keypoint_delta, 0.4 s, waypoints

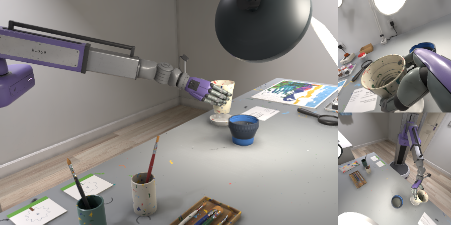R 181 342 1161, 78 48 39, 45 -2 -89, 71, tips 15 7 122, 21 96 121, 4 89 123, -12 87 120, -28 88 105. Camera 463, -1 33 94, 100 4 0

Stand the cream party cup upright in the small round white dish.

R499516499507499486494500513t501520498i500495501m501492500r500500500l500500500
